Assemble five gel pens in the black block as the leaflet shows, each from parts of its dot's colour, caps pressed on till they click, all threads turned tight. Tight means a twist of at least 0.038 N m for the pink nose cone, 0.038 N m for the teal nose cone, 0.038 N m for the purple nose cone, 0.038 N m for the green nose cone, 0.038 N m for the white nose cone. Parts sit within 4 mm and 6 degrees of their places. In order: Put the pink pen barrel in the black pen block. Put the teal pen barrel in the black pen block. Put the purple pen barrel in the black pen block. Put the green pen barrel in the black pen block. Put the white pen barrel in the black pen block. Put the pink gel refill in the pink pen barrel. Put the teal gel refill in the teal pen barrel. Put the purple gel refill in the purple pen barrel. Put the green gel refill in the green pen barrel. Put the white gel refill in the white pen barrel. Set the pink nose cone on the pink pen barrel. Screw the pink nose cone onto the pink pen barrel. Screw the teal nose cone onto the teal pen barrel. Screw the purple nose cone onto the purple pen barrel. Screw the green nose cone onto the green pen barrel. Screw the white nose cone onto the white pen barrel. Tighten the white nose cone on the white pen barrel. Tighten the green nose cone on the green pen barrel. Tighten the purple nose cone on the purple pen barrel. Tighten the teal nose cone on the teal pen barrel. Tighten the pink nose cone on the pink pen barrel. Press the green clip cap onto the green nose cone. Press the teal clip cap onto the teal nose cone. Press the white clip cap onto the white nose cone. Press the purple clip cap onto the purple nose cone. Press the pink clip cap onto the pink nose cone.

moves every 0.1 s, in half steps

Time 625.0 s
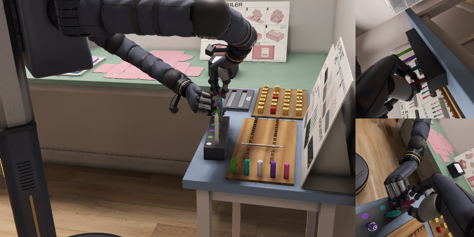C523 R531622583501600500446501584020t515530624i524565625m507564625r490540566l478539559e516546495 L531638583593526474527500596000t516463624i518446625m507455563r490457556l478458551e438598670

R501500502500396500500
R499500503500394500500e525512591
R499502503498394501500
R500500500497394499500i500501501e514500597
R498500501497394499500 Lt504481493
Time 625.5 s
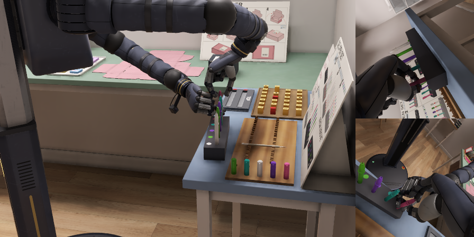C523 R531622584500600501400500500019t515530624i524564625m507564625r490540566l478539559e522549519 L531638583593526474527500596000t516463623i518446625m507455563r490457556l478458551e438597669

R498500501497394499500
R498500501497394499500e500492574
R500500500497394499500
R500502500499394498500e497480547
R500500500499410498500m500503501 Lt503483493i502518492
